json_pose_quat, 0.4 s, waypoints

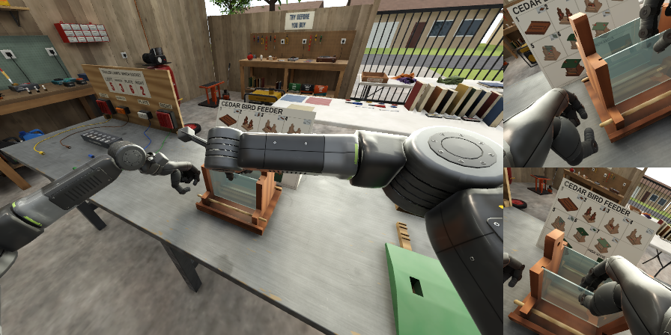R 516 161 157, 16 26 -95, 97 -22 10, 0, tips 15 39 124, 24 55 125, 6 54 126, -11 43 56, -22 42 50. L 521 315 68, -8 -30 -95, -97 26 0, 8, tips 18 -30 106, 18 -63 108, 7 -43 74, -10 -40 66, -22 -39 59. Base. Head 11 31. Camera 132 21 491, 78 16 -61, 19 -98 -2
{"right": {"position": [0.516, 0.161, 0.157], "rotation": [0.051, -0.767, -0.623, -0.143], "gripper": 0.000, "thumb": [0.015, 0.039, 0.124], "index": [0.024, 0.055, 0.125], "middle": [0.006, 0.054, 0.126], "ring": [-0.011, 0.043, 0.056], "little": [-0.022, 0.042, 0.050]}, "left": {"position": [0.521, 0.315, 0.068], "rotation": [0.124, 0.603, -0.782, 0.094], "gripper": 0.008, "thumb": [0.018, -0.030, 0.106], "index": [0.018, -0.063, 0.108], "middle": [0.007, -0.043, 0.074], "ring": [-0.010, -0.040, 0.066], "little": [-0.022, -0.039, 0.059]}, "base": [0.000, 0.000, 0.000], "head": [0.196, 0.549]}

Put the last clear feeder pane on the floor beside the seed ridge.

{"right": {"position": [0.516, 0.161, 0.156], "gripper": 0.014, "thumb": [0.015, 0.029, 0.124], "index": [0.024, 0.064, 0.125], "middle": [0.006, 0.065, 0.126], "ring": [-0.011, 0.041, 0.059], "little": [-0.022, 0.041, 0.053]}, "left": {"index": [0.018, -0.064, 0.108], "middle": [0.007, -0.043, 0.075]}, "head": [0.183, 0.549]}
